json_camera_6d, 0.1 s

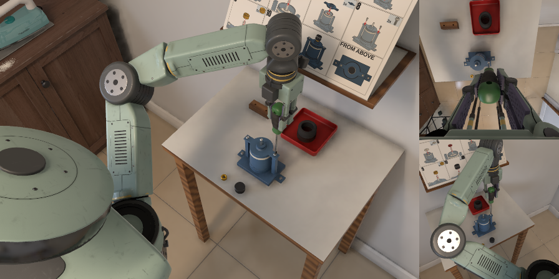R 167 -56 990, 10 57 81, 71 54 -46, 31. Base. Camera 1064, -10 -58 -81
{"arm": {"position": [0.167, -0.056, 0.990], "rotation": [0.702, -0.618, 0.353, 0.705, 0.537, -0.463], "gripper": 0.031}, "base": [0.000, 0.000, 0.000]}

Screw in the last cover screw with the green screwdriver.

{"arm": {"position": [0.165, -0.057, 0.991], "rotation": [0.264, -0.800, 0.538, 0.959, 0.159, -0.234], "gripper": 0.000}, "base": [0.000, 0.000, 0.000]}
